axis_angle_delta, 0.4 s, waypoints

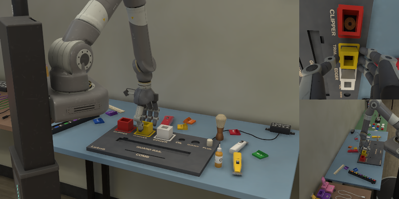R 436 192 61, 1 0 -100, 81 59 1, 56, tips 0 -41 176, 30 39 178, 0 39 178, -30 39 178. Base. Camera -284 -1195 732, 45 83 -33, 88 -47 0

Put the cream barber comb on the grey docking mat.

position: -0.1 0.0 3.1; gripper: 5.7; thumb: 0.0 -0.1 0.0; index: 0.0 0.0 0.0; middle: 0.0 0.0 0.0; ring: 0.0 0.0 0.0
base: 0.0 0.0 0.0
